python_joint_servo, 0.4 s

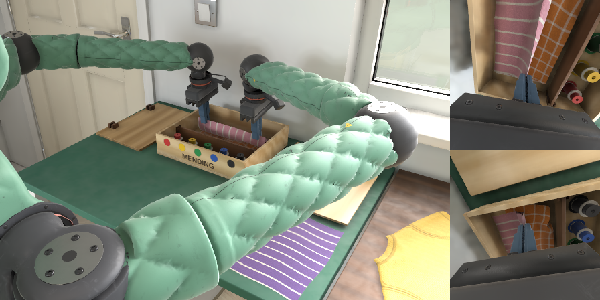R joints 98 27 -99 87 -89 81 -30, 881 -50 67, 11 0 -99, -99 0 -11, 2. L joints 96 36 -97 90 90 -82 -36, 883 143 68, 11 0 -99, -99 0 -11, 2. Torso joints 492. Base. Camera -142 -595 671, 73 47 -50, 54 -84 0
right.servo_j([1.708, 0.466, -1.735, 1.524, -1.551, 1.422, -0.516])
right.gripper.move(0.002)
left.servo_j([1.681, 0.631, -1.696, 1.579, 1.565, -1.429, -0.620])
left.gripper.move(0.002)
torso.move(0.492)
base.move(0.000, 0.000, 0.000)

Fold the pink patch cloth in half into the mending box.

right.servo_j([1.697, 0.473, -1.735, 1.546, -1.517, 1.448, -0.506])
right.gripper.move(0.001)
left.servo_j([1.674, 0.639, -1.705, 1.601, 1.604, -1.451, -0.612])
left.gripper.move(0.004)
torso.move(0.489)
